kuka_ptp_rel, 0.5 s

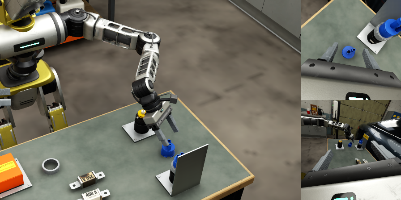R joints 31 40 13 118 -68 76 -49, 403 -189 304, 33 94 -7, 87 -27 42, 110. L joints 83 44 -80 85 -130 82 71, 616 308 89, 52 30 -80, 50 -87 0, 71. Torso joints 363. Base. Camera 1586 -510 1349, -61 45 -66, 53 84 8

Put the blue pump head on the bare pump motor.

L: PTP_REL {A1 -4.42, A2 -0.24, A3 -1.31, A4 -0.59, A5 -3.21, A6 -4.03, A7 2.48}
L: GRIP(72.0)
